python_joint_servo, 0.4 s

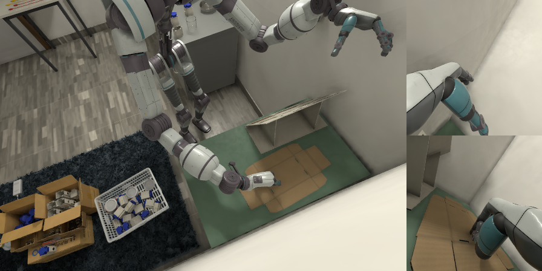R joints 48 21 -25 64 92 -40 -70, 866 -120 778, 37 41 -83, 55 62 55, 0, tips 30 54 100, 26 60 154, 8 55 93. L joints 48 27 5 116 42 -62 61, 786 273 1281, 56 -74 -37, -83 -50 -26, 119, tips 21 13 152, 30 -130 154, 6 -130 154. Torso joints 515. Base. Camera 883 -480 1820, -39 25 -89, 67 74 -9
right.servo_j([0.846, 0.359, -0.428, 1.116, 1.601, -0.695, -1.229])
right.gripper.move(0.000)
right.move_thumb(0.030, 0.054, 0.100)
right.move_index(0.026, 0.060, 0.154)
right.move_middle(0.008, 0.055, 0.093)
left.servo_j([0.832, 0.467, 0.083, 2.017, 0.726, -1.090, 1.064])
left.gripper.move(0.119)
left.move_thumb(0.021, 0.013, 0.152)
left.move_index(0.030, -0.130, 0.154)
left.move_middle(0.006, -0.130, 0.154)
torso.move(0.515)
base.move(0.000, 0.000, 0.000)

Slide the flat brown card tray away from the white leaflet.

right.servo_j([0.848, 0.346, -0.420, 1.087, 1.613, -0.698, -1.262])
right.move_thumb(0.030, 0.055, 0.100)
right.move_index(0.026, 0.059, 0.154)
left.servo_j([0.835, 0.466, 0.081, 2.013, 0.726, -1.089, 1.063])
